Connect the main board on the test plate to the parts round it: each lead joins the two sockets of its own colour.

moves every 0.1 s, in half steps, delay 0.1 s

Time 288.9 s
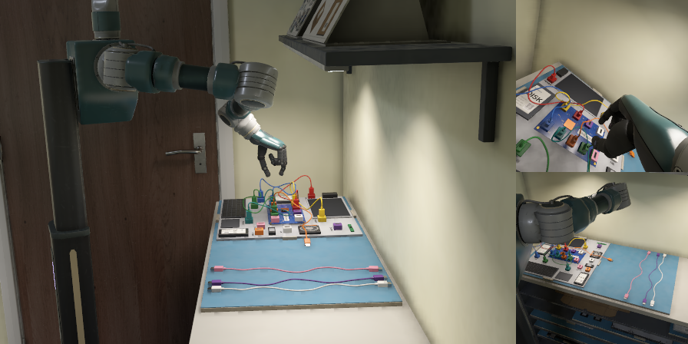C513 R507600713506600499600494504013t515527625i516567626m506543574r490540566l478539560e495529635

R529478412470506500500
R532504404470504500500e488480454
R531526403470504500500
R530536408470506500500
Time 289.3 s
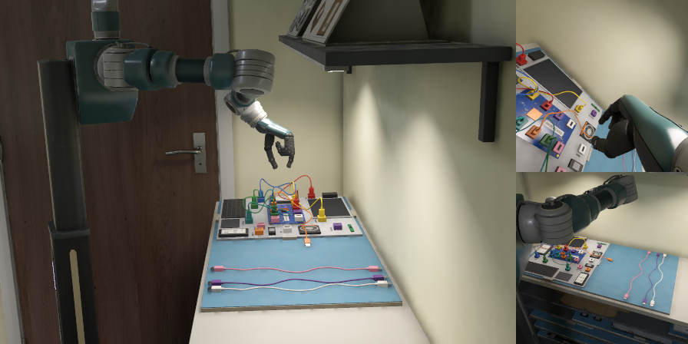C513 R513594695505598479600495501013t515527625i516567626m506543574r490540566l478539560e493522627

R529550412472506498500
R526560415473504500500e491518481
R524570419473504500500e495518488
R522574426475504499500
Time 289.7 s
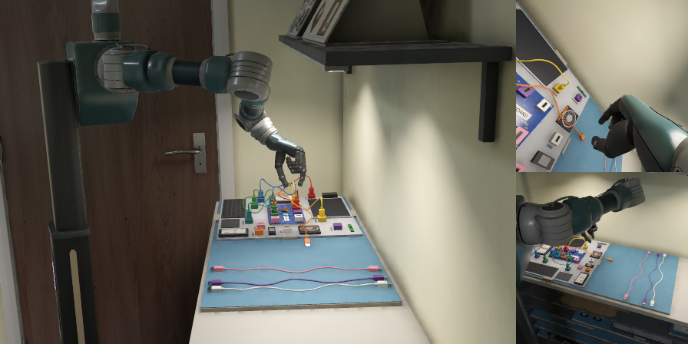C513 R519604676504591459600495499013t515527625i516567626m506543574r490540566l478539560e491524621

R520576436477502499500
R517570444483502499500
R512562454489502499500
R508552464
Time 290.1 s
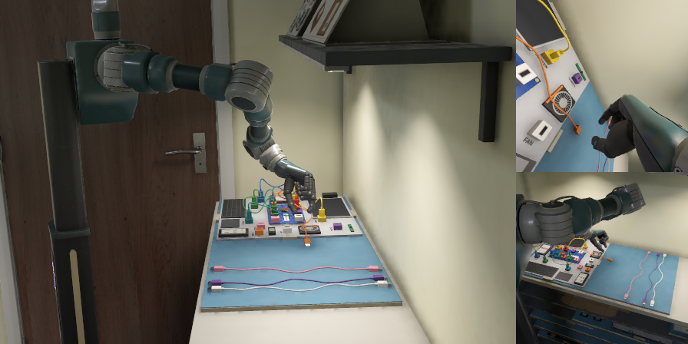C513 R524619661503584445600495497013t515527625i516567626m506543574r490540566l478539560e490531621

R506538476e491526490
R504526483e489522485
R500512492
hold
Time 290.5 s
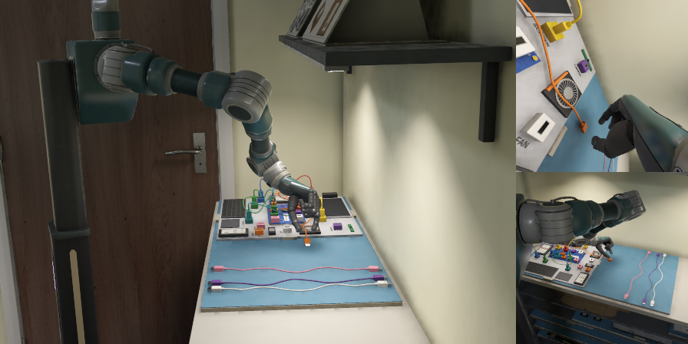C513 R526628655502582443600495497013t515527625i516567626m506543574r490540566l478539560e489536620

hold
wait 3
R498498504
hold
hold
